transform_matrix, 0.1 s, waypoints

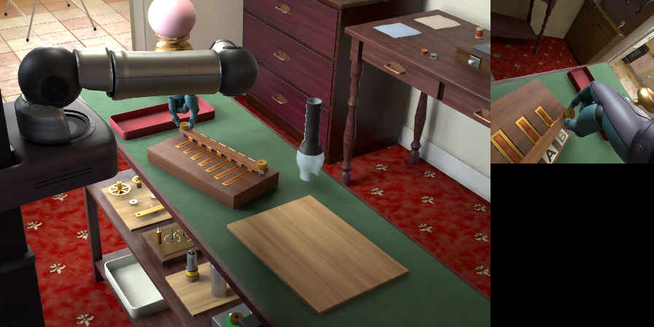R 497 292 82, 0 -2 -100, -49 87 -2, 9, tips 12 29 124, 16 62 125, 7 44 69, -10 40 61, -21 40 55. Base. Camera -311 -1161 940, 49 71 -51, 83 -56 2
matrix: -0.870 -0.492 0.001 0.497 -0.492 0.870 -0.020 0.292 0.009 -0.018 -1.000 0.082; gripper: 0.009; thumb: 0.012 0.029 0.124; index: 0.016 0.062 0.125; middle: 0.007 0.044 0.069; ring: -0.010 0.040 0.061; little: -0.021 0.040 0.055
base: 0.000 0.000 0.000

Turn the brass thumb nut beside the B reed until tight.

matrix: -0.972 0.235 -0.007 0.498 0.235 0.972 -0.011 0.291 0.004 -0.013 -1.000 0.084; gripper: 0.000; thumb: 0.020 0.045 0.120; index: 0.017 0.051 0.122; middle: 0.007 0.044 0.064; ring: -0.010 0.041 0.057; little: -0.021 0.041 0.051
base: 0.001 -0.001 0.000
